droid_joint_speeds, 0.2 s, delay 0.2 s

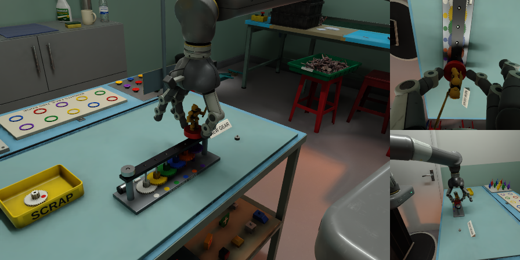R joints 52 63 84 111 -94 90 19, 562 45 131, 2 0 -100, 99 17 2, 48, tips 0 -37 176, 30 101 173, 0 35 178, -30 101 174. Torso joints 734. Base. Camera 34 471 493, 68 -55 -49, -62 -79 3

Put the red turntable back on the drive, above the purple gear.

[-0.03, 0.01, -0.03, -0.02, -0.01, -0.02, 0.01, 0.78, 0.000, 0.000, 0.000, 0.000, 0.000, 0.000, 0.000, 0.000, 0.000, 0.000, 0.000, 0.000, 0.000, 0.000, 0.000, 0.00]
